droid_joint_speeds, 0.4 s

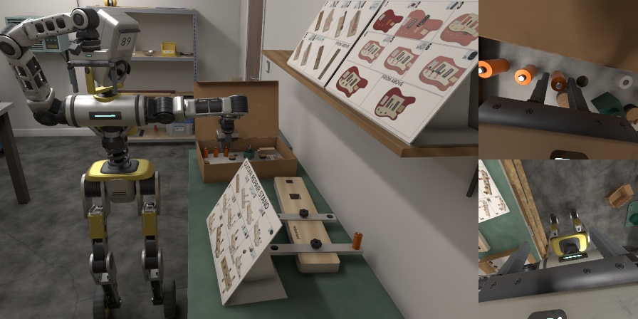R joints 157 6 -104 77 -25 102 -111, 278 22 512, 0 0 -100, 0 -100 0, 110. L joints 141 83 65 102 -90 -51 -1, -247 510 56, -21 -2 -98, -8 100 0, 34. Torso joints 476. Base. Camera 1418 317 783, -90 14 -42, 14 99 4

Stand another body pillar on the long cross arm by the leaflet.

[0.00, 0.00, 0.00, 0.00, 0.00, 0.00, 0.00, 0.00, -0.02, -0.02, -0.02, 0.02, -0.02, -0.03, 0.00, 1.00, 0.000, 0.000, 0.000, 0.000]
